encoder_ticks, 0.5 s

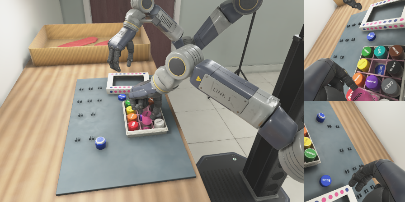R joints 20 44 -24 92 36 -96 -17, 555 -154 115, 0 0 -100, 82 58 0, 39, tips 15 20 124, 24 74 125, 6 74 125, -10 41 66, -21 39 60. L joints 47 64 -78 100 64 -68 3, 504 105 83, 0 0 -100, -71 71 0, 15, tips 15 -26 124, 15 -67 126, 7 -45 63, -10 -42 56, -22 -41 51. Torso joints 520. Base. Camera 592 648 513, -15 -80 -57, -99 17 3
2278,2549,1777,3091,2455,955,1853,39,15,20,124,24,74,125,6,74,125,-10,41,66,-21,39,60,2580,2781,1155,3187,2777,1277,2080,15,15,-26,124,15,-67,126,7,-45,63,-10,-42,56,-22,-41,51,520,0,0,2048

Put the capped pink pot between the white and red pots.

2278,2550,1777,3091,2455,955,1853,39,15,20,124,24,73,125,6,73,125,-10,41,66,-21,39,60,2589,2748,1131,3172,2751,1303,2059,1,16,-36,122,17,-57,123,7,-45,63,-10,-43,56,-22,-42,51,520,0,0,2048
